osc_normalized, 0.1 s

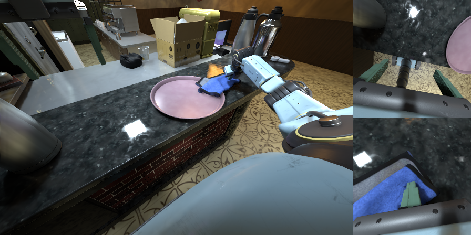R 487 -744 1029, 39 -43 -81, -46 -86 24, 0. L 421 -10 1299, 0 0 -100, 0 -100 0, 110. Camera 87 -46 1398, 58 -40 -71, -57 -82 0

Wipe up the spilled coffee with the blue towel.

[-0.038, -0.045, 0.000, 0.000, 0.000, 0.000, 1.00, 0.000, 0.000, 0.000, 0.000, 0.000, 0.000, -1.00]
